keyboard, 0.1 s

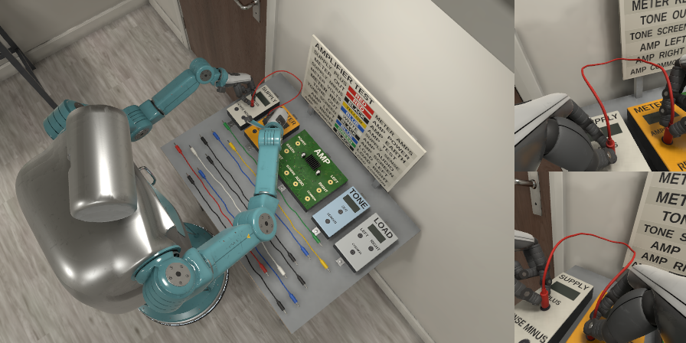R 37 1270 694, -36 84 40, 73 -2 68, 0, tips 17 37 125, 16 54 126, 7 44 67. L -25 1278 775, 36 85 -39, -74 1 -68, 0, tips 16 -38 124, 16 -57 125, 7 -44 63. Base. Camera 1348, 0 93 36, 100 0 0

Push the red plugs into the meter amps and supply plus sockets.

L> a1 r2 w1 thumb 0 4 1 index 0 -3 1
